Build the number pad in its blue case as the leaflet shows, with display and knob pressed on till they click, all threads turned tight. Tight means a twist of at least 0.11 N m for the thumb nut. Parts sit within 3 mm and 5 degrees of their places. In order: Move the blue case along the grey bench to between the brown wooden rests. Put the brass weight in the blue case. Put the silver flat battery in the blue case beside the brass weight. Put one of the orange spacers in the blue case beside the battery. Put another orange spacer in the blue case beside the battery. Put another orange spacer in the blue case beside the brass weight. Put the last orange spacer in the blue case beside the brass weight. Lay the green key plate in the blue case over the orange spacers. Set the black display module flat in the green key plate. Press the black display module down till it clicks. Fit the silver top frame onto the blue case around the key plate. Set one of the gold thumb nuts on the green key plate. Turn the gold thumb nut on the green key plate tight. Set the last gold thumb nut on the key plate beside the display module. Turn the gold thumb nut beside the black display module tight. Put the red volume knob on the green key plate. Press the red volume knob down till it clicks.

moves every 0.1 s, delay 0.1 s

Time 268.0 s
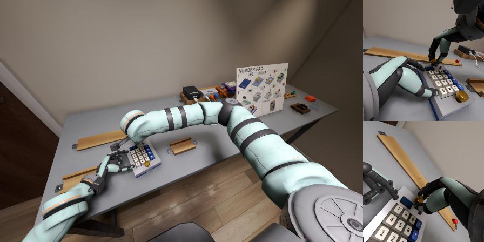C545 R457614326502600499433502574019t514524604i521555606m506555605e548568324 L454618306572549549556501417039t517496605i515425606m506463561e406622202

R500498500500447501500
R500498500499447501500i500501500
R500497501499447502500
R500498501499448502500
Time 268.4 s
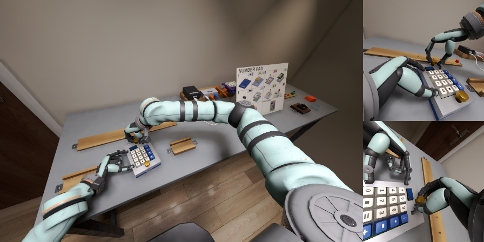C545 R458614326503600501400503503020t513523604i521556606m505556605e552569324 L454618306572549549556501417039t517496605i515425606m506463561e405622202

R500499500499448501500
R499498499499447500500t500499500
R499498499499447500500
R500498499499448501500i499500500
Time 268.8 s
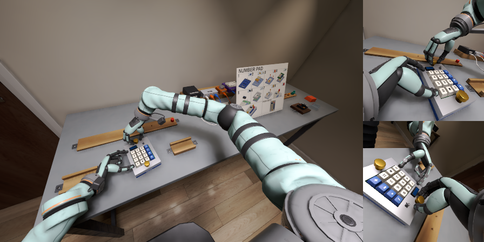C545 R457614327502600500422501438021t513523604i521556606m506556605e543571323 L454618306572549549556501417039t517496605i515425606m506463561e405622202

R500499499500448500500m500501500
R500499499501452500500
R500498499500470500500
R501498500501489499500t499499500
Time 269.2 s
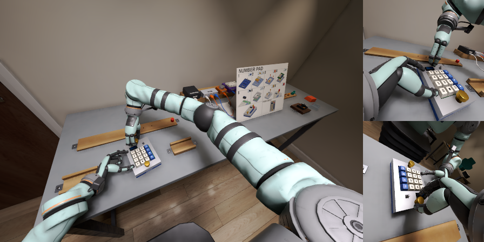C545 R457614326500600499493499400022t513522604i520557606m506557605e519567317 L455618306572549549556501417039t517496605i516425606m506463561e406622202

hold
hold
Ri500501500
hold
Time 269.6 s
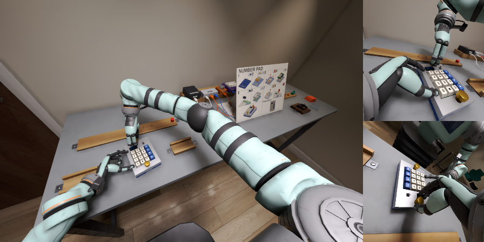C545 R457614327501600500497500400023t513522604i520557606m506557605e518567317 L454618306572549549556501417039t517496605i516425606m506463561e406622202

hold
R501499499500501500500t500503500i500496500m500497500
R501499499500502500500t500505500i500494500m500495500
R501499500500503500500
R501499500500505500500t500502500i500498500m500499500
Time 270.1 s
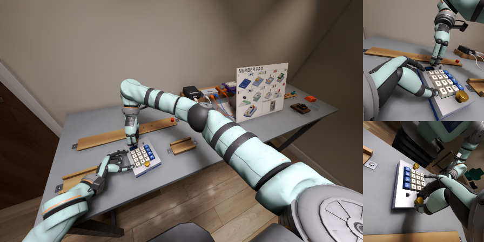C545 R457614327501600500495500400017t513524604i520553606m506554605e519567317 L454618306572549549556501417039t517496605i516425606m506463561e406622202

R501499499500513500500t501505499i500497499m500498499
R501499499500524500500t501510497i499495498m500496498
R501499500500538500500t501511496i499495498m500495498
R501499500500548500500t501510497i499495499
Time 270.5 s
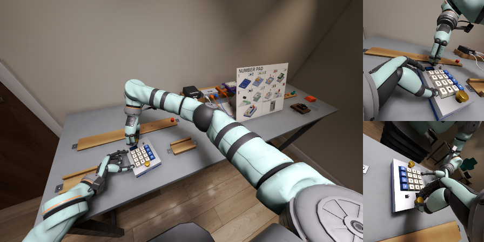C545 R457614326502600501467501405013t512526604i520551605m506553605e530570321 L454618306572549549556501417039t517496605i516425606m506463561e406622202

R501499500500552501500t502511497m499495498e549504509
R501499500501554501500i499494498
R501499500501554501500
R501499500500554501500
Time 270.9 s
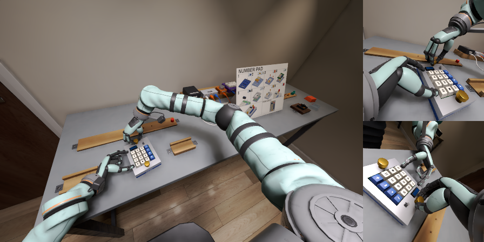C545 R457614327502600501409502458013t512527604i520552605m505553605e549569324 L454618306572549549556501417039t517495605i515425606m506463561e405622202

R501499499500553500500
R501499499500553500500e502491502
R500499500501554501500
R500499500501554500500
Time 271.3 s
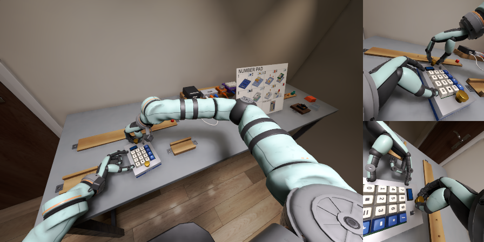C545 R457614326502600500404502527012t512528604i520552605m505553605e553565325 L454618306572549549556501417039t517495605i515425606m506463561e406622202

R501499500501554500500
R501499501501555499500
R501499501501555499500
R501499500502550499500
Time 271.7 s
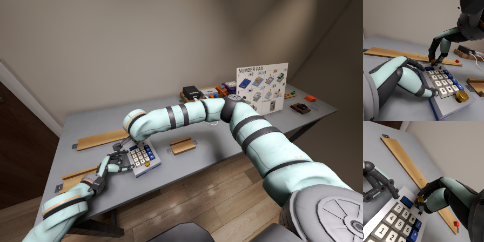C545 R457614326500600498464502593012t513527604i520552605m505552604e536561324 L454618306572549549556501417039t517496605i515425606m506463561e406622202

R501498500502531499500
R501498501
hold
hold
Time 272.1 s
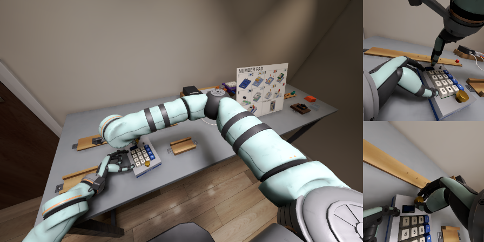C545 R457614326501600500501500600012t513527604i520552605m505552604e529558322 L455618306572549549556501417039t517496605i516425606m506463561e406622202

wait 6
Rt500511497i498493498m500497499
hold
hold
R501499500500496500500t500507498i499495499m500498500
R501499500500490500500t500502500i500499500m500499500
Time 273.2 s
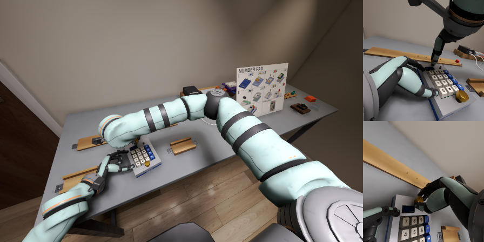C545 R457614326501600500500500600012t513527604i520552605m505552604e529558322 L455618306572549549556501417039t517496605i516425606m506463561e406622202

R502499500500480500500t500499500i500501500m500501500
R502499500499470500500t500499500i500501500m500502500
R501499500499459500500t500498500i500502500m500503500
R501499500499451501500t500497500i500502500m500503500e540512504
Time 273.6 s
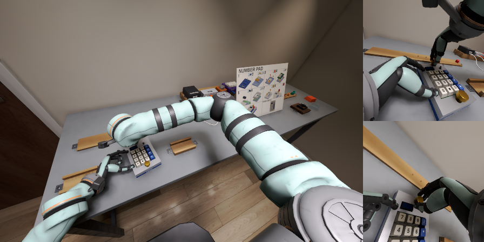C545 R457614326502600500473500596015t513525605i520554606m505553605e535561324 L454618306572549549556501417039t517496605i516425606m506463561e406622202

R501499500499448501500
R501499500500447501500i500501499
R500498500500447501500
R500498501499447501500m500499500
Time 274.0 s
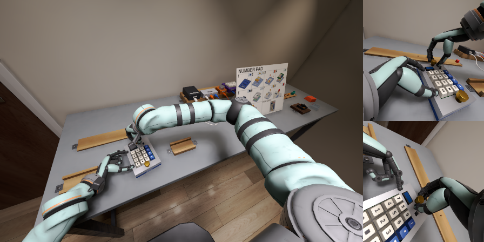C545 R457614326502600500414502551021t513522605i520556606m505556605e550565325 L454618306572549549556501417039t517495605i515425606m506463561e405622202

R500498501499447501500
R500497501499448502500
R500498500499448501500
R500499499499447501500m500500499
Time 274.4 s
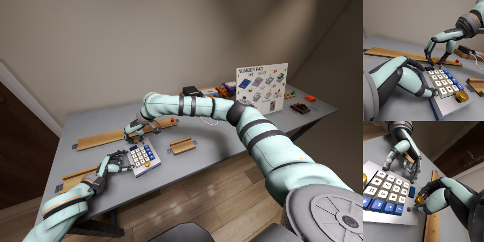C545 R458614327502600500407502465021t513522605i520556605m505555605e547569324 L454618306572549549556501417039t517496605i515425606m506463561e405622202

R499498499499447501500
R500498499500448500500
R500498499500448500500
R500499499500451500500m500500501
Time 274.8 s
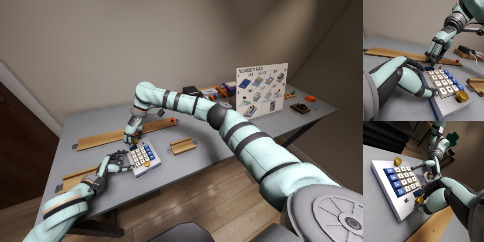C545 R458614327501600500461500408021t513522605i520556605m505555604e527568320 L454618306572549549556501417039t517496605i515425606m506463561e406622202

R500499499501470499500m500501501
R501498500501490499500i500501501
R502498500m501501500
hold
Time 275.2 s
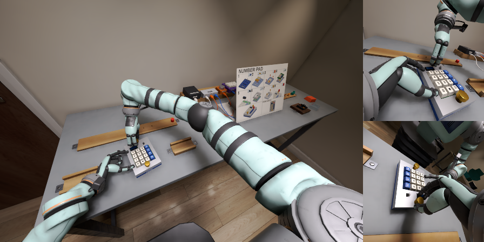C545 R458614327501600500497500400021t513522605i520557605m505556605e519567317 L454618306572549549556501417039t517496605i515425606m506463561e406622202

hold
Rt500499500
hold
Rt500504500i500495499m500497500
R501499500500501500500t500505500i500494499m500496500
R501499499500502500500
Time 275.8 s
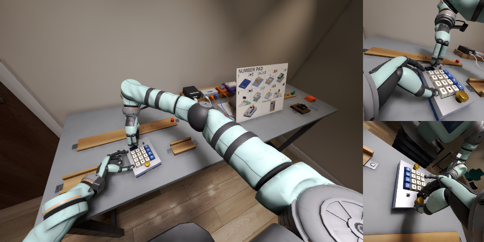C545 R457614327501600500496500400021t513522605i520556606m506556605e519566317 L454618306572549549556501417039t517496605i515425606m506463561e406622202

R501499499500503500500t500503499i499498500m500499500
R501499500500505500500t500507498i499498499m500498499
R500499500500514500500t501512496i499496498m499496498e512510504
R501499499501525500500
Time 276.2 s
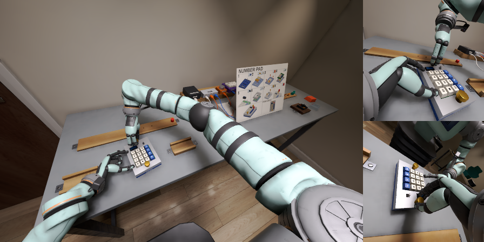C545 R458614327501600500488500401014t513526604i520552605m506554605e522568319 L454618306572549549556501417039t517496605i515425606m506463561e406622202

R501499499501538500500t501507498i500497500
R501499500500549500500m500497499
R501499500500553501500t501507498i499496499m500496499
R501499500500554501500t501509498i499495499
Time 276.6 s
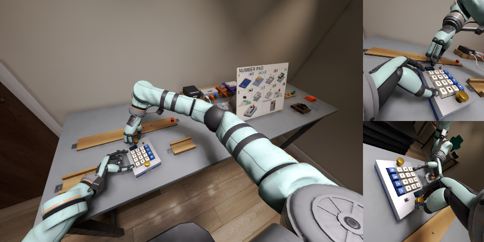C545 R458614326502600501440502420013t513527604i520552605m505553604e536572322 L454618306572549549556501417039t517496605i515425606m506463561e406622202

R501499500500554501500t501510497i499494498m500495498
R500499500501553500500
R500500500500553500500m500494498e514491501
R501499500500554501500
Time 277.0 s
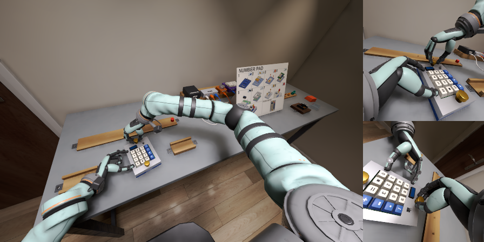C545 R457614326502600500400502499012t513528604i521551605m505554605e553569324 L454618306572549549556501417039t517495605i515425606m506463561e406622202

R501499500501554500500
R500500501501554500500
R501499501501554500500
R501499501501554500500
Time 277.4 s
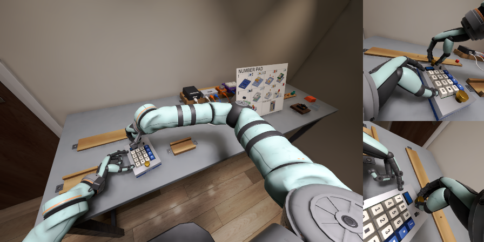C545 R457614326501600500424501565012t513528604i521552605m505553605e549568325 L454618306572549549556501417039t517495605i516425606m506463561e406622202

R501499501501555500500
R501499501501549499500
R501499501501529499500
R502498501501510500500
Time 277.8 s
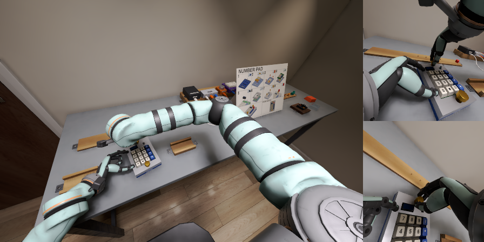C545 R457614327501600500492500600012t514527604i521551605m505552605e531563323 L455618306572549549556501417039t517495605i516425606m506463561e406622202

hold
R502499500
hold
hold
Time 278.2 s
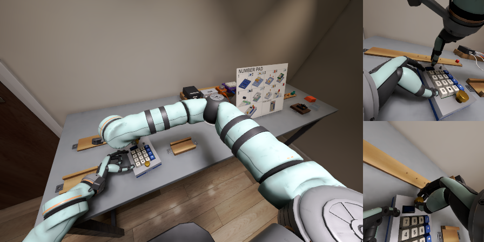C545 R457614327501600501501499600012t514527604i521551605m505552605e529562322 L454618306572549549556501417039t517495605i516425606m506463561e406622202

hold
R502499500500495500500t499508498i499496499m500497499
R502499500499489500500t500503500i499499500m500499500
R502499500499480500500t500499500i500501500m500501500
R502499500499470501500t500499500i500501500
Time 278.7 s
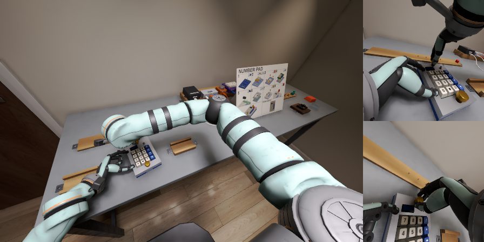C545 R457614327502600500490500599013t514526604i521552605m505553605e531563322 L455618306572549549556501417039t517495605i516425606m506463561e406622202

R501499500499459501500t499498500i500501500m500502500
R501499500499451501500t499498500i500502500m500503500
R501499500500448501500t500498500
R501498500500447501500
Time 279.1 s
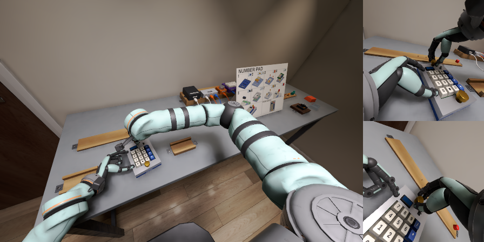C545 R458614326502600499433502574018t514524604i521555605m505555605e544569324 L454618306572549549556501417039t517495605i516425606m506463561e406622202

R500498500499446501500
R500498501499447501500
R500498501500448502500
R500498501499448502500
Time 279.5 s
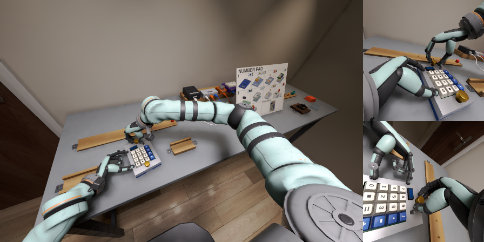C545 R458614327502600501400502493020t514523604i521555605m505556605e552570324 L454618306572549549556501417039t517495605i516425606m506463561e406622202

R500498501499448501500t499499500i500501500
R499498499499447501500
R499498499499447501500
R499498499499448500500i499501500m500501500
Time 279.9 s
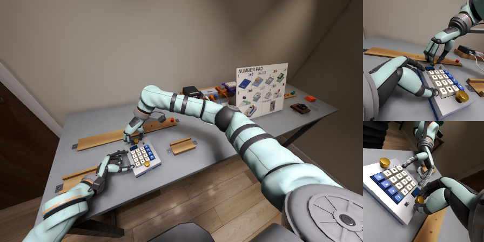C545 R458614327501600500436500424021t514522604i521556605m505556605e538572322 L454618306572549549556501417039t517495605i516425606m506463561e406622202

R500498499500448500500
R500498499501451500500t499499500
R500499499501470500500
R501499499501490499500
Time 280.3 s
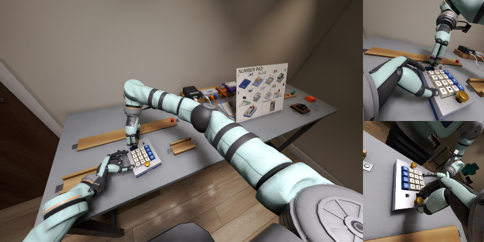C545 R457614327500600500495500400022t513522604i520557605m505557605e520568317 L455618306572549549556501417039t517496605i516425606m506463561e406622202

hold
hold
R501499500500500500500
hold
hold
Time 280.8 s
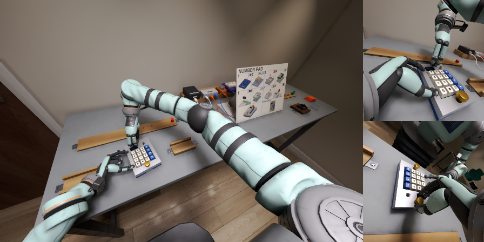C545 R458614327501600500497500400023t513522604i520557605m505557605e519568317 L454618306572549549556501417039t517495605i516425606m506463561e406622202

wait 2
R500499499500501500500t500505500i500495500m500496500
R500499499500502500500
R501499500500503500500t500505500m500496500
R501499500500505500500t500502500i500499500m500500499
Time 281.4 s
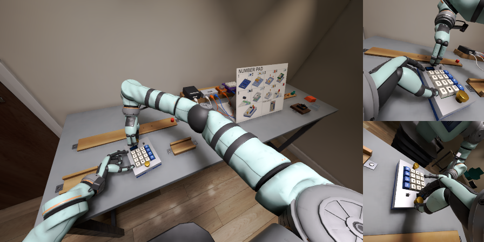C545 R457614327501600500495500400016t513524605i520553606m505554605e519568317 L454618306572549549556501417039t517496605i516425606m506463561e406622202

R501499499500513500500t501506498i500498499m500499499
R501499499500523500500t501510497i499496498m500497499
R501498500500537500500
R501498500501549500500t502510497i499496499m500497499
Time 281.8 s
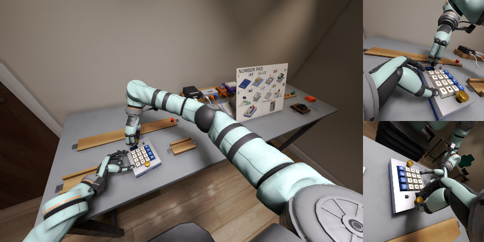C545 R457614327502600500459501409013t512526604i520552605m505553604e530571321 L454618306572549549556501417039t517496605i516425606m506463561e406622202

R501498499501553501500
R501498499500553501500t502511497i499494499m500496499e545500507
R501499499500553501500
R501499499500554501500
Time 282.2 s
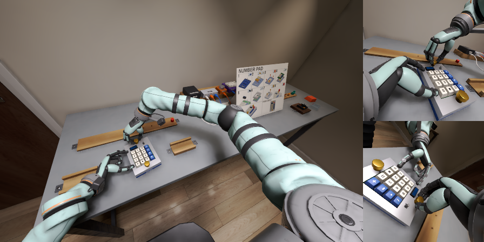C545 R457614327502600501410502457013t512527604i520552605m505553604e546572323 L454618306572549549556501417039t517495605i516425606m506463561e406622202

R501499499500554500500
R500499499500553500500
R500499500501554500500i499493498m500495498e490497500
R500499500501554500500
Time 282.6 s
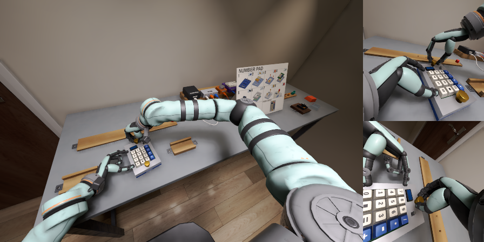C545 R458614326502600499407502537012t511527604i520552606m505553605e553566325 L454618306572549549556501417039t517496605i516425606m506463561e406622202

R500499500501554500500
R500499500501555499500
R500499500502555499500
R501498500502550499500
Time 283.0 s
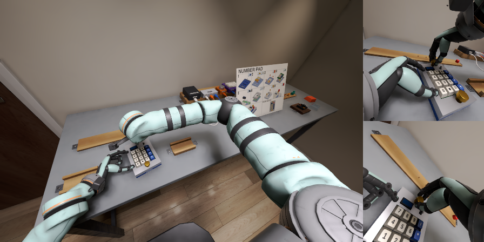C545 R457614327500600498464502593012t512527604i520552605m505553605e541565324 L454618306572549549556501417039t517495605i515425606m506463561e406622202

R501498501502531499500
hold
R501498501501502499500
hold
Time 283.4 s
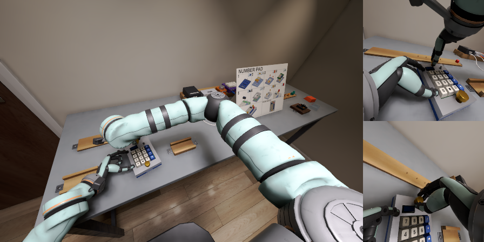C545 R457614327500600500501500600012t512527604i520552605m505552604e529560322 L454618306572549549556501417039t517495605i516425606m506463561e406622202

hold
R501498500t503511497i499494498
hold
hold
R501499500500495500500t502508498i499496499
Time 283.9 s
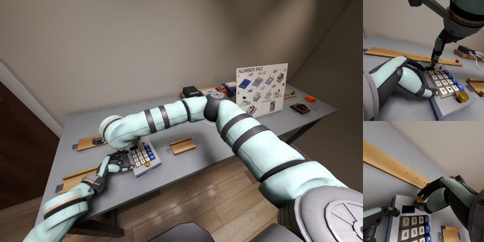C545 R457614327501600501501499600012t513526604i520552605m505552604e528560322 L454618306572549549556501417039t517495605i516425606m506463561e406622202

R501499500499490500500t500503499i500499499m500499499
R501498500499481500500t499500500i500501500m500501500
R501499500500470500500t499499500i500501500m500502500
R501499500500460500500t499498500i500502500m500502500
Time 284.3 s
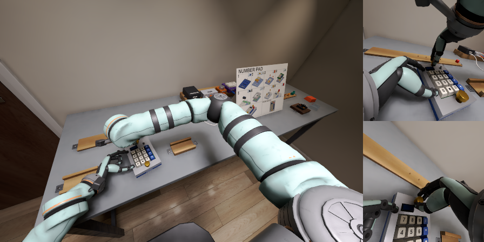C545 R457614327501600500479500598015t513525605i521553605m505553604e536564324 L454618306572549549556501417039t517495605i516425606m506463561e406622202

R501499500499452500500t500498500i500502500m500503500e538510504
R501499500499448500500t500497500i500503500m500503500
R501499499499447501500i500503500m500502500
R500499499499448501500
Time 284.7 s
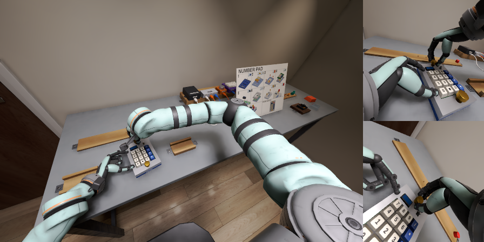C545 R458614327502600500419502558020t513523605i521556605m505556604e551567325 L454618306572549549556501417039t517495605i516425606m506463561e406622202

R500499500499448501500
R500499501499448501500m500501501
R500498501499448501500i499500500
R499498500499448500500
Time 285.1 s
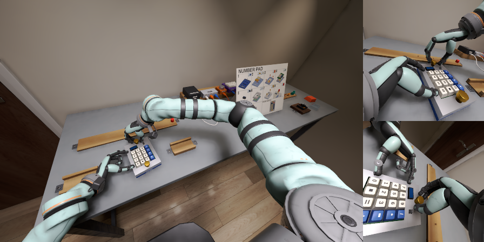C545 R458614327502600501400502493022t513522605i521557605m505556605e553568325 L454618306572549549556501417039t517495605i515425606m506463561e405622202

R499499499499447500500
R500499499499447500500
R500498499500448500500
R500498499500448500500
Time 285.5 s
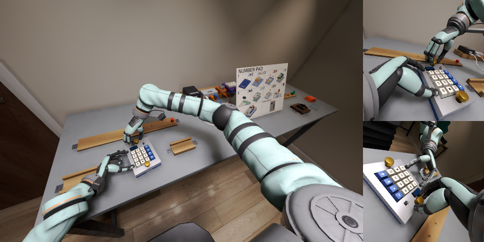C545 R458614327501600500443500418023t513522605i520557605m506557605e533570322 L454618306572549549556501417039t517496605i516425606m506463561e406622202

R500499499500451500500
R500499499501470500500
R501498499501489499500
R502499500
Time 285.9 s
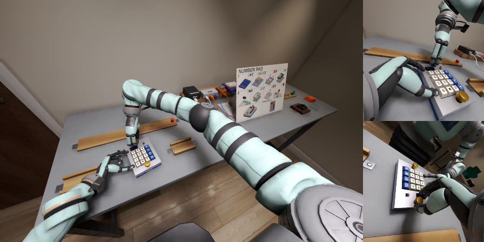C545 R457614327500600499495499400023t513522605i520557605m505557605e520567318 L455618306572549549556501417039t517496605i516425606m506463561e406622202

hold
hold
hold
hold
hold
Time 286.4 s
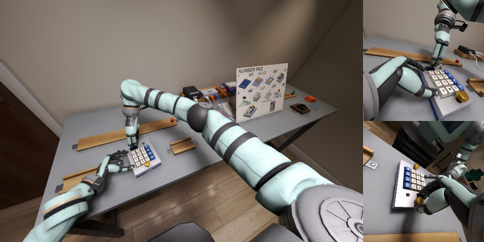C545 R457614327501600500497500400023t513522605i520557605m505557605e518567317 L454618306572549549556501417039t517496605i516425606m506463561e406622202

R501499500500501500500t500503500i500497500m500497500
R501499500500502500500t500505500i500495500m500495500
R501499499500503500500t500503500i500497500m500497500
R501499499500505500500t500505499i500498499m500498499
R501499499500513500500t501509497i500497498m500497498
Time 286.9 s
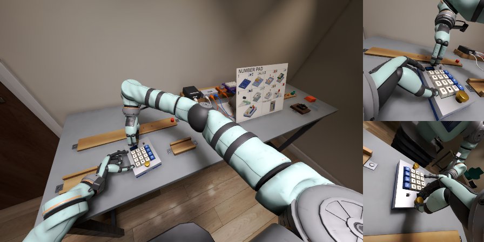C545 R457614327501600500493500400016t513524605i520554605m505554605e520567318 L454618306572549549556501417039t517496605i516425606m506463561e406622202

R501499499500524500500t501513496i499495498m500495497
R501498500501537500500m500495498
R501498500501548500500t502511497
R501498499500553501500
